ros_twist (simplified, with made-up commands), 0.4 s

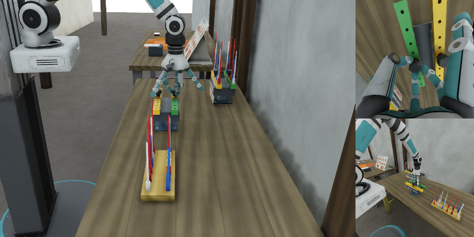R 555 -133 155, 0 0 -100, -24 97 0, 24, tips 0 -20 146, 105 -34 136, 12 16 146, -11 17 147, -102 -33 138. Base. Camera 361 -1269 561, 16 89 -42, 98 -17 2

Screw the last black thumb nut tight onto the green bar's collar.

twist: {linear: {x: -0.001, y: 0.000, z: 0.000}, angular: {x: 0.00, y: 0.00, z: -1.98}}
gripper: {position: 0.010}
thumb: {thumb_x: 0.000, thumb_y: 0.000, thumb_z: 0.000}
index: {index_x: -0.002, index_y: 0.000, index_z: 0.000}
middle: {middle_x: 0.000, middle_y: 0.000, middle_z: 0.000}
ring: {ring_x: 0.000, ring_y: 0.000, ring_z: 0.000}
little: {little_x: 0.010, little_y: 0.005, little_z: 0.008}
cmd_vel: {linear: {x: 0.000, y: 0.000}, angular: {z: 0.000}}
